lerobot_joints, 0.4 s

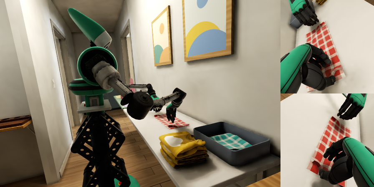R joints 36 40 -43 90 81 -72 -60, 456 -139 59, 0 -1 -100, 6 100 -1, 30, tips 15 24 124, 21 69 126, 4 70 125, -13 70 122, -27 72 109. L joints 45 46 -58 90 90 -62 -59, 457 137 59, 1 -1 -100, -8 100 -1, 30, tips 15 -24 125, 21 -70 125, 4 -70 126, -12 -70 122, -28 -72 109. Torso joints 328. Base. Camera 18 -945 408, 28 95 -16, 95 -29 -9
{"right_j1.pos": 35.9, "right_j2.pos": 40.0, "right_j3.pos": -42.9, "right_j4.pos": 89.7, "right_j5.pos": 81.0, "right_j6.pos": -71.5, "right_j7.pos": -59.9, "right_grip.pos": 31, "right_thumb_x.pos": 15.2, "right_thumb_y.pos": 24.3, "right_thumb_z.pos": 124.4, "right_index_x.pos": 21.0, "right_index_y.pos": 69.2, "right_index_z.pos": 125.7, "right_middle_x.pos": 3.9, "right_middle_y.pos": 69.7, "right_middle_z.pos": 125.3, "right_ring_x.pos": -12.8, "right_ring_y.pos": 69.6, "right_ring_z.pos": 122.0, "right_little_x.pos": -27.3, "right_little_y.pos": 71.9, "right_little_z.pos": 109.0, "left_j1.pos": 44.9, "left_j2.pos": 46.4, "left_j3.pos": -57.7, "left_j4.pos": 90.4, "left_j5.pos": 90.1, "left_j6.pos": -61.6, "left_j7.pos": -58.8, "left_grip.pos": 32, "left_thumb_x.pos": 15.0, "left_thumb_y.pos": -24.3, "left_thumb_z.pos": 124.7, "left_index_x.pos": 21.1, "left_index_y.pos": -69.5, "left_index_z.pos": 125.0, "left_middle_x.pos": 4.1, "left_middle_y.pos": -69.6, "left_middle_z.pos": 125.7, "left_ring_x.pos": -12.1, "left_ring_y.pos": -69.6, "left_ring_z.pos": 122.0, "left_little_x.pos": -27.5, "left_little_y.pos": -72.3, "left_little_z.pos": 109.2, "t1.pos": 328.3, "forward.pos": 0.0, "left.pos": 0.0, "turn_left.pos": 0.0}

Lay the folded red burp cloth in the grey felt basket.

{"right_j1.pos": 39.9, "right_j2.pos": 39.0, "right_j3.pos": -42.1, "right_j4.pos": 88.1, "right_j5.pos": 82.2, "right_j6.pos": -75.2, "right_j7.pos": -59.0, "right_grip.pos": 31, "right_thumb_x.pos": 15.2, "right_thumb_y.pos": 24.4, "right_thumb_z.pos": 124.3, "right_index_x.pos": 21.0, "right_index_y.pos": 69.1, "right_index_z.pos": 125.7, "right_middle_x.pos": 4.6, "right_middle_y.pos": 69.5, "right_middle_z.pos": 125.5, "right_ring_x.pos": -12.8, "right_ring_y.pos": 69.8, "right_ring_z.pos": 122.0, "right_little_x.pos": -27.2, "right_little_y.pos": 72.0, "right_little_z.pos": 109.0, "left_j1.pos": 43.5, "left_j2.pos": 53.5, "left_j3.pos": -54.8, "left_j4.pos": 96.8, "left_j5.pos": 90.5, "left_j6.pos": -59.9, "left_j7.pos": -52.3, "left_grip.pos": 31, "left_thumb_x.pos": 14.9, "left_thumb_y.pos": -24.4, "left_thumb_z.pos": 124.7, "left_index_x.pos": 21.1, "left_index_y.pos": -69.5, "left_index_z.pos": 125.1, "left_middle_x.pos": 4.1, "left_middle_y.pos": -69.6, "left_middle_z.pos": 125.8, "left_ring_x.pos": -12.0, "left_ring_y.pos": -69.8, "left_ring_z.pos": 122.0, "left_little_x.pos": -27.5, "left_little_y.pos": -72.3, "left_little_z.pos": 109.2, "t1.pos": 328.3, "forward.pos": 0.0, "left.pos": 0.0, "turn_left.pos": 0.0}
